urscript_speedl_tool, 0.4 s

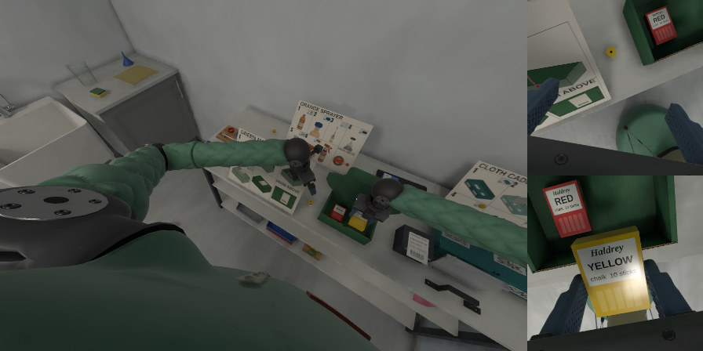R 390 722 303, 0 100 0, 84 0 -55, 57. L 165 623 421, 32 94 13, 37 0 -93, 110. Base. Camera 894, 0 81 58, 100 0 0

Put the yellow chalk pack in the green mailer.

speedl(in_tool([0.070, 0.025, 0.061, 0.00, 0.00, 0.00]), a=5) # right
rq_move(146) # right
speedl(in_tool([0.001, 0.002, 0.000, 0.00, 0.00, 0.00]), a=5) # left
rq_move(0) # left
set_base([0.000, 0.000, 0.003])
